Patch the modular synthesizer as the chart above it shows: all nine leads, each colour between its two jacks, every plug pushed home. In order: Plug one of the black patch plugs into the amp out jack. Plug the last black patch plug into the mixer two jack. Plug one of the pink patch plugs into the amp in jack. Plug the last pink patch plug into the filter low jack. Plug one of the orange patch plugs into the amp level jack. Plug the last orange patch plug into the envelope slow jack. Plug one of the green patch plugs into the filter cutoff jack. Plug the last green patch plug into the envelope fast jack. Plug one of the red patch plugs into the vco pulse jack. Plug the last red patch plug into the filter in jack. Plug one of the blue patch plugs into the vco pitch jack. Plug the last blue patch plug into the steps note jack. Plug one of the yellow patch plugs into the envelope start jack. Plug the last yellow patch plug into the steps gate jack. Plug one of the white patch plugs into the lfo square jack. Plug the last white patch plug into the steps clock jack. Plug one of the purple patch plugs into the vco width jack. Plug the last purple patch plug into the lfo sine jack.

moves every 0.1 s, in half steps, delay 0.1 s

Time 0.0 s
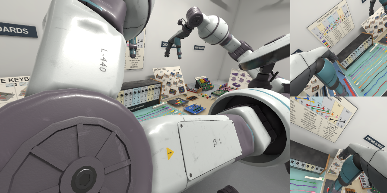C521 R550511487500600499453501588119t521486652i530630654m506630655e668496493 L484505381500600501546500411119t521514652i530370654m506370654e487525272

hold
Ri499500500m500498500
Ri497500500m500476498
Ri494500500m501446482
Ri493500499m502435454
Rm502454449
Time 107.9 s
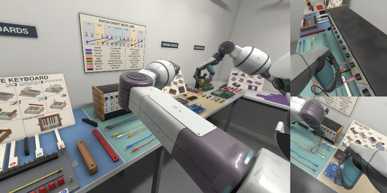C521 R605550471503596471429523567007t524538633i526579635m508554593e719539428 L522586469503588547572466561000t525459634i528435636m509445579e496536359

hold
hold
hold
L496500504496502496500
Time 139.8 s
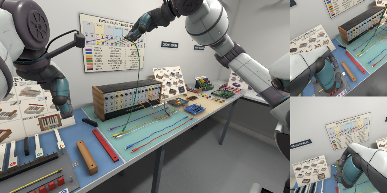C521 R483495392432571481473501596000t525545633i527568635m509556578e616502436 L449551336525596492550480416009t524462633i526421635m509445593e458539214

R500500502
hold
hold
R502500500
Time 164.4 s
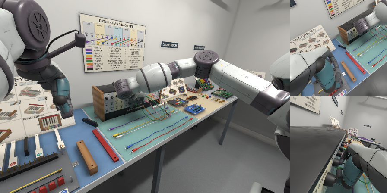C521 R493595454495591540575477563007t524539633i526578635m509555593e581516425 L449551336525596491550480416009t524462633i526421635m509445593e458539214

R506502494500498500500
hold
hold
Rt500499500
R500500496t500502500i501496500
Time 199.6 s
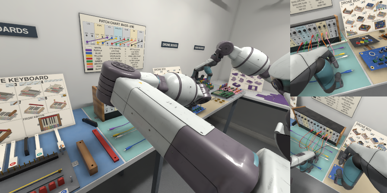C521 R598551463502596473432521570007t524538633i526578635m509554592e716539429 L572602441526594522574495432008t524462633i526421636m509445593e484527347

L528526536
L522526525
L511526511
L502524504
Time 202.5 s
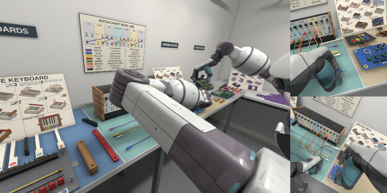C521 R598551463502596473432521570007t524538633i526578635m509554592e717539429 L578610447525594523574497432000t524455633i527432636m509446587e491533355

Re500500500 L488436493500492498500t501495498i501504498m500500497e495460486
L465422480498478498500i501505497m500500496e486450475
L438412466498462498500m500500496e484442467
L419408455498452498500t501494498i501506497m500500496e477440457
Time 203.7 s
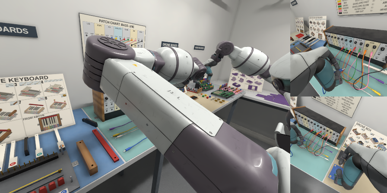C521 R598551463502596473432521570007t524538633i526578635m509554592e717539429 L538572431508594535599490504000t524454633i528432636m509444580e479512334

L372546498498444498500e483514485
L380544509500448498500t501489495i502511494m500500499e496496492
L393538521502456500500e500500500
L414530535502466500500e505520518
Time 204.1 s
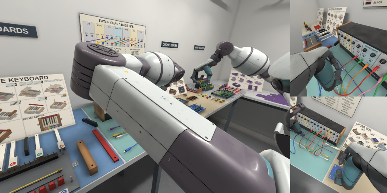C521 R598551463502596473432521570007t524538633i526578635m509554592e716539429 L508581431496594535588486546000t524454633i527432636m509444580e475515331

L433526544500474500500e512524527
L449516547500482500500e518518533
L465512542500488502500
L480506525502494502500
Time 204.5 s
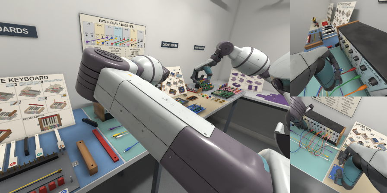C521 R598551463502596473432521570007t524538633i526578635m509554592e716539429 L493586439490594534577485563000t524454633i527432636m509444579e477519335

hold
Lt501491495i502510494m500500499
Lt501495497i501507496
Lt501496498i501505497
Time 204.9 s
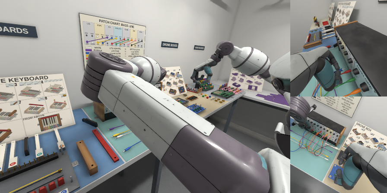C521 R598551463502596473432521570007t524538633i526578635m509554592e717539429 L490587442489593534575485565000t524454633i527432636m509444579e478521337

hold
hold
hold
hold
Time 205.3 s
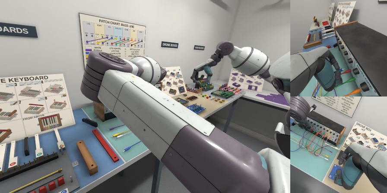C521 R598551463502596473432521570007t524538633i526578635m509554592e717539429 L490587442489593534575485564000t524454633i527432636m509444578e478520337

hold
hold
hold
hold
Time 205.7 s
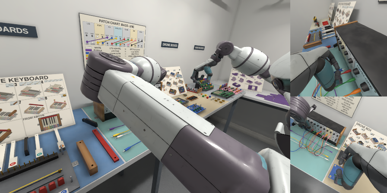C521 R598551463502596473432521570007t524538633i526578635m509554592e717539429 L490587442489593534575485564000t524454633i527432636m509444578e478520337

L495496510498500498500
L489494519496500498500
L487494521
L489496517
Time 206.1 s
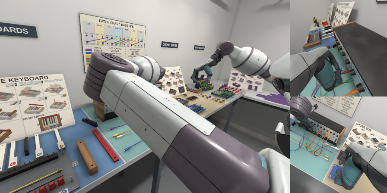C521 R598551463502596473432521570007t524538633i526578635m509554592e717539429 L489586444489594533575486565000t524454633i527432636m509444578e479521339

L491498513
L493498508500500500500
L494500506
L496500506
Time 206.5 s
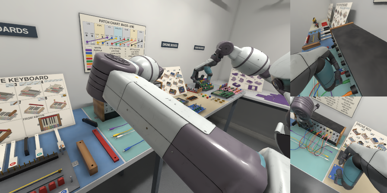C521 R598551463502596473432521570007t524538633i526578635m509554592e717539429 L487586446490594532575486565000t524454633i527432636m509444578e480521340

hold
L498500502
L498500500t500494497i501506496
Lt500495498i501506497
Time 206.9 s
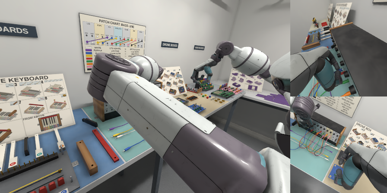C521 R598551463502596473432521570007t524538633i526578635m509554592e717539429 L487586447489594532575486565000t524454633i527432636m509444578e480522341

Lt501494497i502507496
Lm500500501
L498500502t501489495i502511494m500500502
L496500504t502483491i503517490
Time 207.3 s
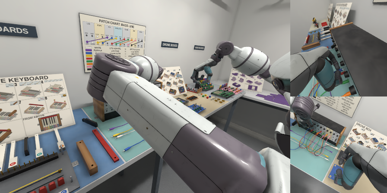C521 R598551463502596473432521570007t524538633i526578635m509554592e717539429 L487586447489594532575486565000t524454633i528432636m509444579e480522341

L496500504t503479488i504521486
L496500504t504476485i505523483m500500499
L494500504t505474483i506525481
Lt505473482i506526480
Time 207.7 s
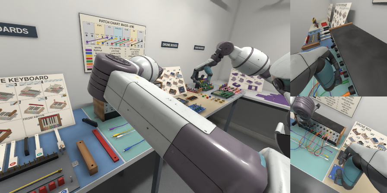C521 R598551463502596473432521570007t524538633i526578635m509554592e717539429 L487586448490594532575486565000t524454633i527432636m509444580e480522341

hold
L494500504
L492500504
hold
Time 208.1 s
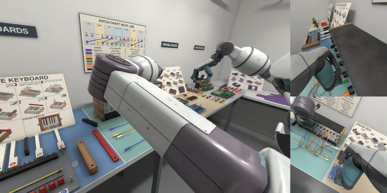C521 R598551463502596473432521570007t524538633i526578635m509554592e717539429 L486586448490594532575486565000t523453633i527432636m509445579e481522341

L494498502
hold
L492500506
L491500509e504496502
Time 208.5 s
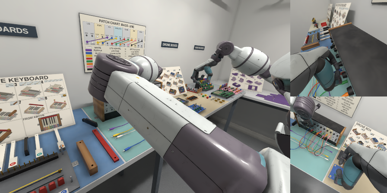C521 R598551463502596473432521570007t524538633i526578635m509554592e717539429 L486586448490594532575486565000t523453633i527432636m509445579e481522341

L487500511e504496502
L485500513e504500504
L485500513e504502506
L485502515e506498506
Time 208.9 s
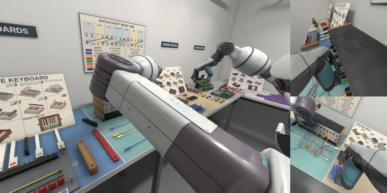C521 R598551462502596473432521570007t524538633i526578635m509554592e717539429 L485585449490594532575486565000t520453633i527432636m509445579e481522342

L483502515e504502506
L483502515e504500504
Le502504504
L485502513
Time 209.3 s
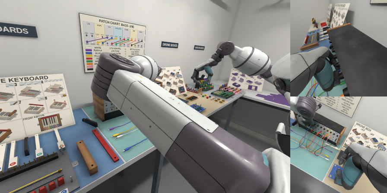C521 R598551462502596473432521570007t524538633i526578635m509554592e717539429 L485585450489594532575486565000t518452632i527431636m509445579e482522343

hold
hold
hold
hold
hold
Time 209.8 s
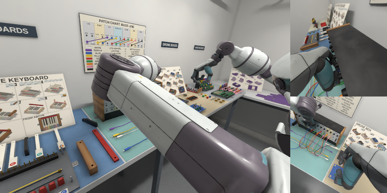C521 R598551462502596473432521570007t524538633i526578635m509554592e717539429 L484585451489594532575486565000t519452632i527432636m509445579e482522343

L487502511
L485502511
L483502513502502500500
L481502515
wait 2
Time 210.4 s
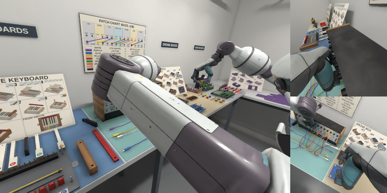C521 R598551462502596473432521570007t524538633i526578635m509554592e717539429 L484585451490594533575486565000t518452632i527431636m509445579e482522343

hold
L487502509t505486493i503515491
R492504502 L490502507t500501500i500501500
R477510487 L494502504i499500500
R456516467500502502500 L498502502t500501500i499499500
R432524442500504506500 L500502500i500499500
